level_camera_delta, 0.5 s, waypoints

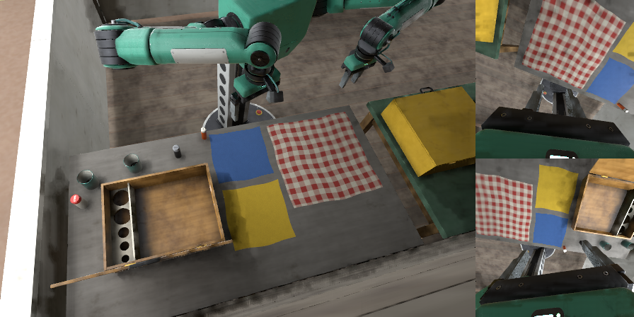R 76 608 478, 0 100 0, -83 0 -56, 110. L 454 745 718, 0 100 0, -89 1 -46, 45. Base. Camera 1092, 5 89 46, 100 -6 0

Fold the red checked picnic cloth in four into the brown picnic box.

R500500500500500500500 L441654566500528500500 B500500500
